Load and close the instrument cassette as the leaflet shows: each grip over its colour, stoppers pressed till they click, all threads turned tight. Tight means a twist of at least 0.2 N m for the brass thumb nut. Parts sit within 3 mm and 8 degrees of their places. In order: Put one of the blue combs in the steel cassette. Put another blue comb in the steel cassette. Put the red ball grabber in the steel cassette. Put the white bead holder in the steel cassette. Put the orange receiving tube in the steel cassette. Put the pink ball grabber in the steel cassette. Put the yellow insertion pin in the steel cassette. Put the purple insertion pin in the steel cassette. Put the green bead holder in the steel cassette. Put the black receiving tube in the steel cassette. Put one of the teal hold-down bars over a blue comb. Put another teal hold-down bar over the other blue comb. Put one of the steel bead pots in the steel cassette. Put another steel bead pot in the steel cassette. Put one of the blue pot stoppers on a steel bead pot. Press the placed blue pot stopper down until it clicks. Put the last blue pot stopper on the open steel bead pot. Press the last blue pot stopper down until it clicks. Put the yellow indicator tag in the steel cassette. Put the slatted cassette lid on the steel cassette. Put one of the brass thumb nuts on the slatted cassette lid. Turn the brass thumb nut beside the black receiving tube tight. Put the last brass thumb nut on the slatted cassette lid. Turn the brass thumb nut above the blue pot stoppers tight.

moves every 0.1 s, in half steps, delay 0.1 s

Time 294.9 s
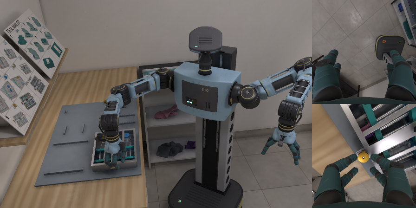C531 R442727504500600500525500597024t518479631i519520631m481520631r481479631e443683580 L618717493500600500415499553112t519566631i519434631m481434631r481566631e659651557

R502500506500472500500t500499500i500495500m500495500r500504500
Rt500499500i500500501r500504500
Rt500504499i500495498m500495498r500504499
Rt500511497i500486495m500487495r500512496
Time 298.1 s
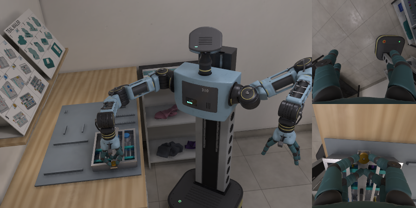C531 R437727509500600499401500486017t518483630i519517631m481504626r481494627e440688584 L618717493500600501415499553112t519566631i519434631m481434631r481566631e659651558

Ri501463477
hold
R498498508502504499500
R502498506502524499500
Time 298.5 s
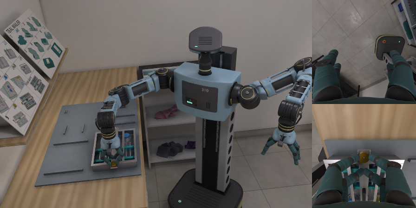C531 R437727509500600499400500490017t519483630i519517631m481504626r481494627e440688585 L618717493500600501415499553112t519566631i519434631m481434631r481566631e659651558

R505498507500542500500
R505498507500540500500
hold
R500500507500512500500
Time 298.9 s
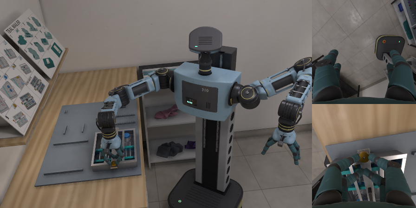C531 R438727509501600499400501508017t518483630i519517631m481504626r481494627e440688585 L618716493500600500415499553112t519566631i519434631m481434631r481566631e659651557

R499500506
hold
hold
R502500506500524500500
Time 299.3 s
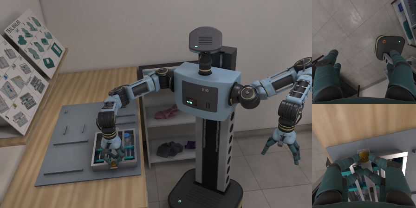C531 R438727509500600499401501510017t518483630i519517631m481504626r481494627e440689585 L618717493500600500415499553112t519566631i519434631m481434631r481566631e659651557

R505500504500544500500
R505500504501544502500
hold
hold
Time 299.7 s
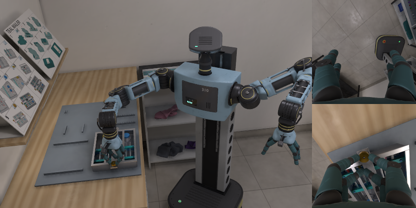C531 R439727509500600499404500529017t518483630i519517631m481504626r481494627e440689584 L618717493500600500415499553112t519566631i519434631m481434631r481566631e659651557

hold
hold
hold
R502498503500526500500e500494500
R504498502500546500500
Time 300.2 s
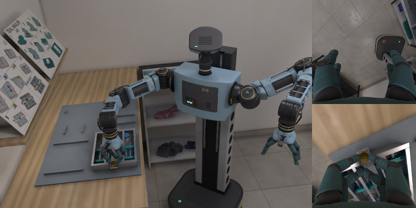C531 R439727509500600500405500530017t518483630i519517631m481504626r481494627e440689584 L618717493500600500415499553112t519566631i519434631m481434631r481566631e659651557

R504498502499544498500
R502500503
R501500504500514500500t501522490
hold
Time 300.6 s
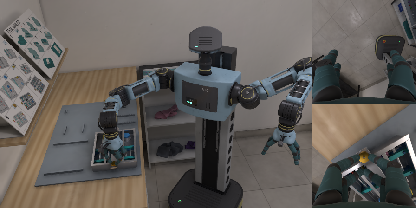C531 R440727509500600499412500548017t517483630i519517631m481504626r481494627e440689584 L618717493500600500415499553112t519566631i519434631m481434631r481566631e659651557

hold
hold
hold
R502500503502524499500
R506500501502544499500
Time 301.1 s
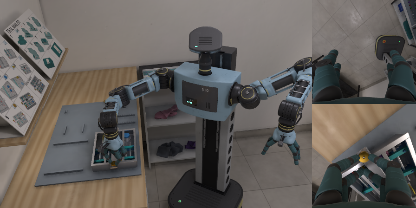C531 R440727509500600499413500550017t517483630i519517631m481504626r481494627e441689584 L618717493500600500415499553112t519566631i519434631m481434631r481566631e659651557

R504500499500544500500
R503500501500530500500
hold
Rt502522490i499463476
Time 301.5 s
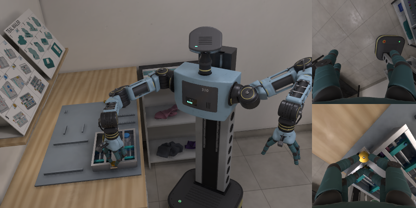C531 R440727508500600500424500565018t517483630i519517631m481504626r481494627e441689583 L618716493500600500415499553112t519566631i519434631m481434631r481566631e659651557

hold
Ri499463476
Rt501512496i499479491m500488494r500512494
Rt499500500i500501500m500499500r500499500
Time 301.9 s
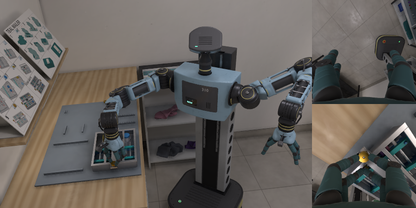C531 R440727508500600500425500566018t517482630i519517631m481504626r481494627e441689583 L618716493500600500415499553112t519566631i519434631m481434631r481566631e659651557

Rt500498500i500502500m500502500r500498500
Rt500496500i500504500m500504500r500496500
Ri500504500m500504500r500497500
hold
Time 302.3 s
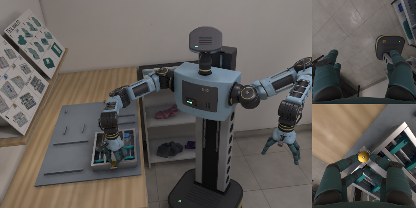C531 R440727508500600500426500567026t517479631i519521631m481508627r481490627e441689583 L618716493500600500415499553112t519566631i519434631m481434631r481566631e659651557

R499498503t501500500m500508501r500494501
Rt501500500m500510503r500491502
Rt501499500m500511503r500491503
Rm500508503r500493503
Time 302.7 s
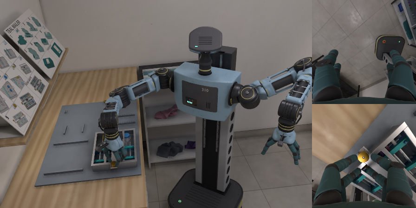C531 R440727508500600500426500567029t518478631i519523631m481517629r481482629e441689583 L618716493500600500415499553112t519566631i519434631m481434631r481566631e659651557

R499492503m500506502r500495502
R499478503
R497458517500498500500t501500500
R491440540500492500500e480470531
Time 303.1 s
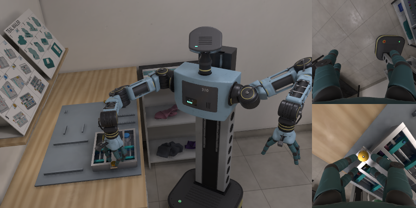C531 R440724509500600500426500567029t518477631i519523631m481522631r481478631e441688583 L618716493500600500415499553112t519566631i519434631m481434631r481566631e659651557

R484438575500486500500r500499500e460458565
R475454608500480500500e448462600
R468476632500476500500t500499500i500501500m500502500r500498500e447480624 Le501506497
R465496646502472499500e452498638
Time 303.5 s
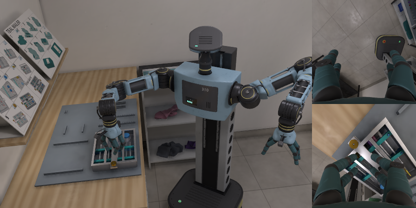C531 R437717520499600499421500561029t519477631i519523631m481522631r481477631e436683591 L618717493500600501415499553112t519566631i519434631m481434631r481566631e659650557

R465508649502470499500e466506643
R466512650503470498500
R466514650503472498500
R466514650503472498500
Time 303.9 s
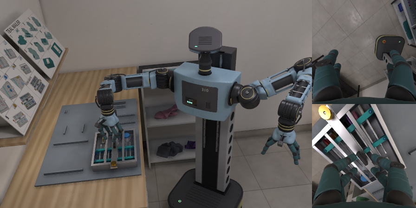C531 R431718546499600499411500546031t519476631i519524631m481524631r481476631e429684620 L617716493500600500415499553112t519566631i519434631m481434631r481566631e659651557

R466514650502472499500
R466514650502470499500
R466516650502470499500
R466516650503470501500
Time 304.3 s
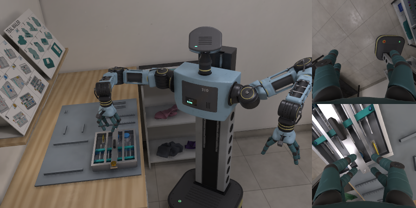C531 R425720569500600499405500532031t519476631i519524631m481524631r481476631e433683644 L617716493500600500415499553112t519566631i519434631m481434631r481566631e659651557

R465514649503472501500
R465514649503472501500
R466514650502472499500
R467514649502472499500e588484602
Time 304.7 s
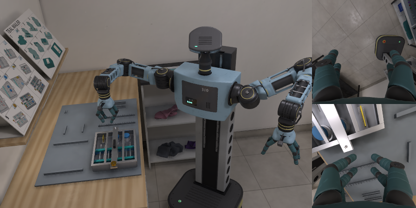C531 R420722589499600499402500518031t519476631i519524631m481524631r481476631e441680659 L617716493500600500415499553112t519566631i519434631m481434631r481566631e659651557

R467514649502472499500
R466514648501470502500
R466516648503470501500
R465514646501472502500
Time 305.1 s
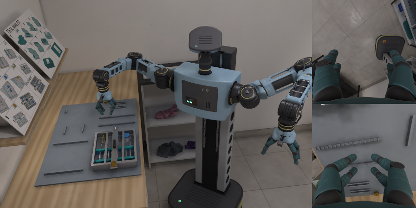C531 R415725613500600499400500502031t519476631i519524631m481524631r481476631e455678675 L617716494500600500415499553112t519566631i519434631m481434631r481566631e659651557

R465514646502472499500e575502545
R465514646502472499500
R465514646503472501500
R465516646503472501500
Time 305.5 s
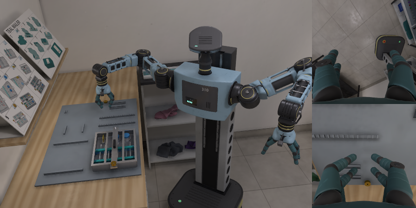C531 R408727639500600499401500485031t519476631i519524631m481524631r481476631e470677684 L617716494500600500415499553112t519566631i519434631m481434631r481566631e659651557

R467516645501472502500
R466518640501472502500
R471520623501476502500
R477520594503482501500
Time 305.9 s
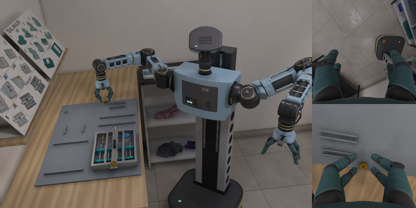C531 R403730661500600499405500470031t519476631i519524631m481524631r481476631e475678686 L617716494500600500415499553112t519566631i519434631m481434631r481566631e659651557

R485516559503488501500
R492510530
hold
hold
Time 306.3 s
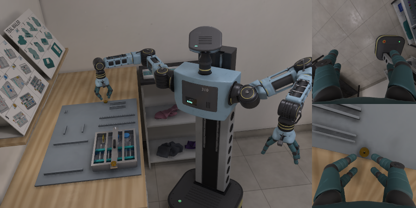C531 R401732669500600499406500465031t519476631i519524631m481524631r481476631e476678686 L617716494500600500415500553112t519566631i519434631m481434631r481566631e659651557

hold
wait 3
R499498496
hold
hold
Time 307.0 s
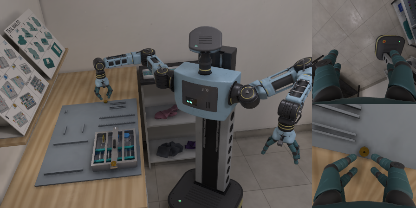C531 R401732669500600500406500465031t519476631i519524631m481524631r481476631e476678686 L617716494500600500415500553112t519566631i519434631m481434631r481566631e659651557

R501500497
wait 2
R501510497
R502522496e501514502
R502530496e501514502
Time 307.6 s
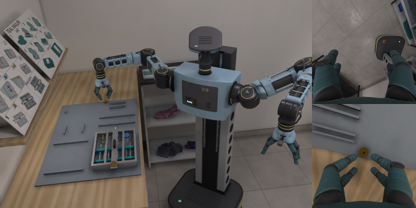C531 R401733668500600500406500465031t519476631i519524631m481524631r481476631e475678686 L617716494500600500415500553112t519566631i519434631m481434631r481566631e659651557

R501530497t500505500i500495500m500495500r500505500
R501522497t500510500
Rt500507501i500495500m500495500r500505500
Rt500499500i500495500m500495500r500505500
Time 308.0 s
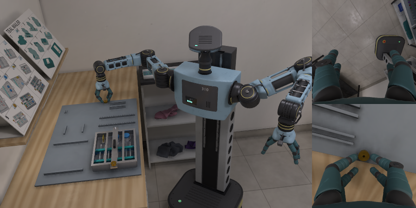C531 R401738668500600500406500465022t519482631i519520631m481521631r481480631e475680686 L617716494500600500415500553112t519566631i519434631m481434631r481566631e659651557

Ri500499500m500495500r500505500
Rt500503499i500498499m500499499r500501499
Rt500511497i500490496m500491496r500509496
Rt500516495i500480492m500483493r500517493
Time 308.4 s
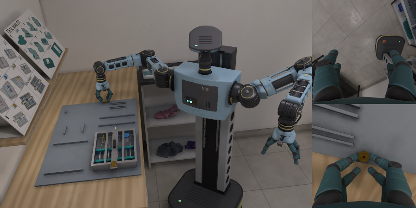C531 R401738668500600500406500465022t519481631i519519631m481516631r481484631e475680686 L617716494500600500415500553112t519566631i519434631m481434631r481566631e659651557

R500498500500498500500t500517493i500474488m500479490r500521490
R502484496500494500500t500515494m500485493r500515493
R505470487500484500500t500516494i500473488
R513458466500460500500
